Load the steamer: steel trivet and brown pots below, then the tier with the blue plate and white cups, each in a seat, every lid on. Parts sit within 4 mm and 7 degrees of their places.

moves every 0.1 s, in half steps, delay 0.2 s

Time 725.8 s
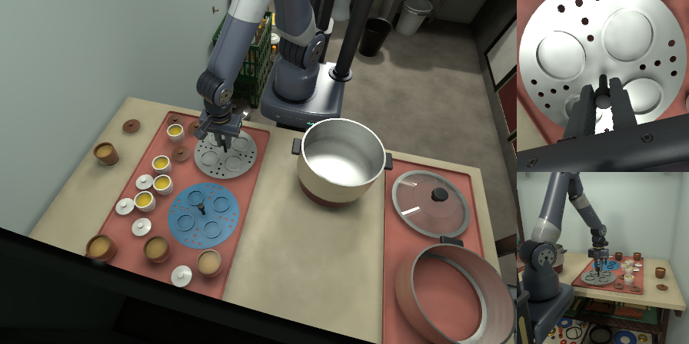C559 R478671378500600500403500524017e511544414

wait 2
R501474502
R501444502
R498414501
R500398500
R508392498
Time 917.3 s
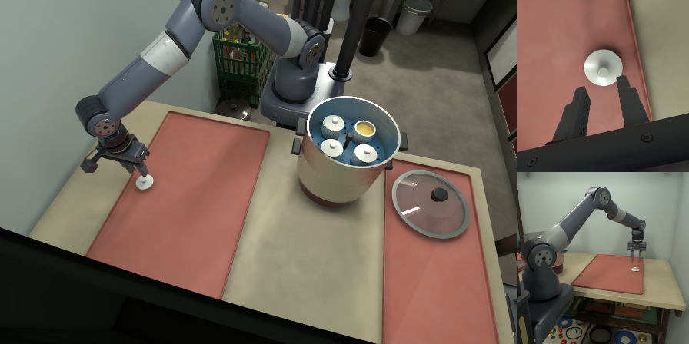C559 R419668350500600500403500525032e479572397

R500548500500500500468
R501534502
R501514502
hold
hold
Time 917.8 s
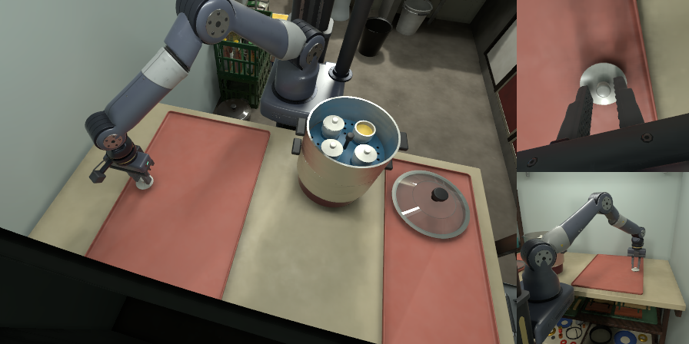C559 R418679350500600501403500525021e476578395

hold
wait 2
R502472501
R502440501
R501414504
R503400503
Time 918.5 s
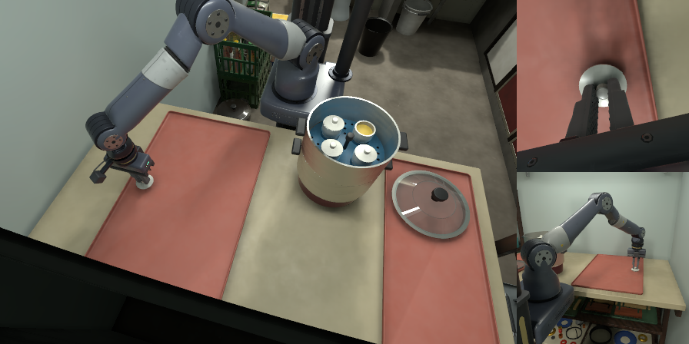C559 R418677349500600500403500525013e476577395

R513396502
R530398504
R554414506
R575422508
R588434508
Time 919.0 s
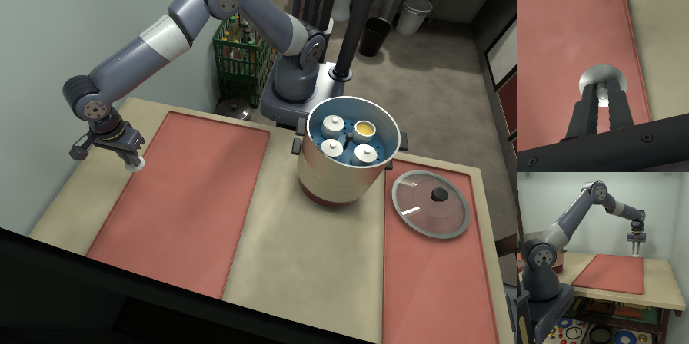C559 R421652350500600500403500525013e484565400

R594442511
R600450509
R602454508
R603460510
R603464510
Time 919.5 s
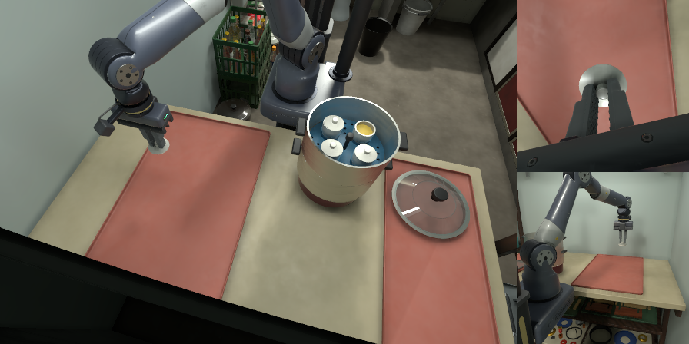C559 R445635352500600500403500525013e502549408

R605464510
R607466509
R607470509
R608472509
R607474509
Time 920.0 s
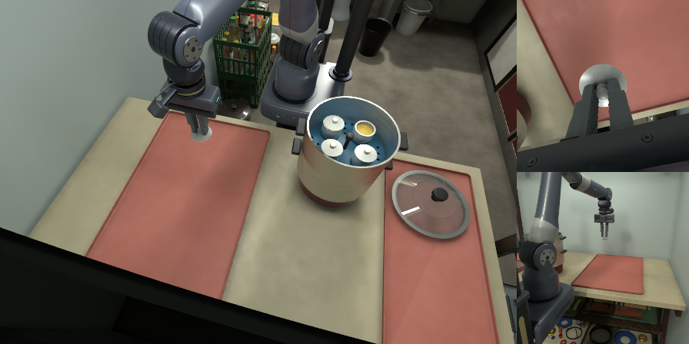C559 R473625354500600500403500525013e520540419

R605478510
R607480509
R608480509
R606482507
R606486507
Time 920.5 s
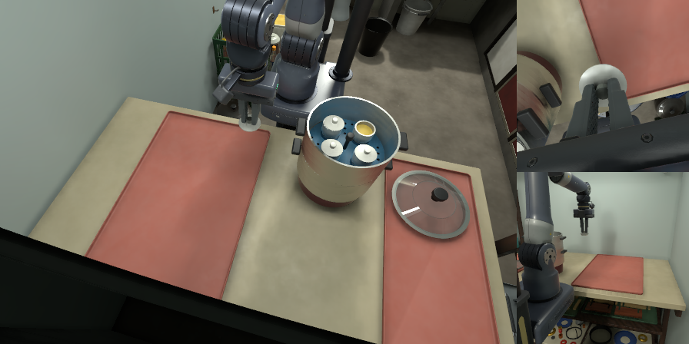C559 R502618357500600500403500525013e533536432

R608488507
R610490506
R608492507
R608496507
R608500507
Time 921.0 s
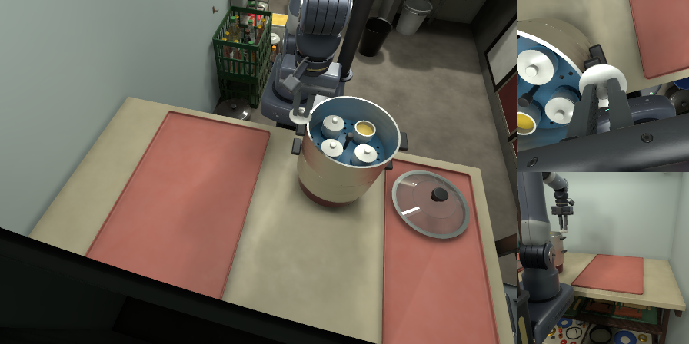C559 R532615359500600501403500525013e537535441

R608508507
R605518505
R599528505500500500500
R574538504
R544544502499500498500
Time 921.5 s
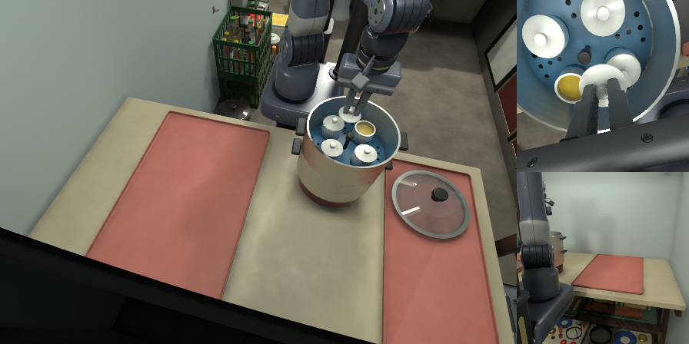C559 R561616362500600501403500525013e538535440

R518530499
hold
R500500500
hold
hold
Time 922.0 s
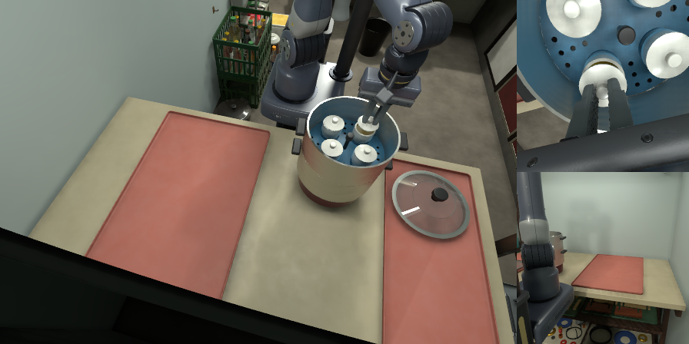C559 R573624363500600501403500525013e540535435

hold
R496500501
R496500499
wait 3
R499504502499500498500
R499510502501500496500
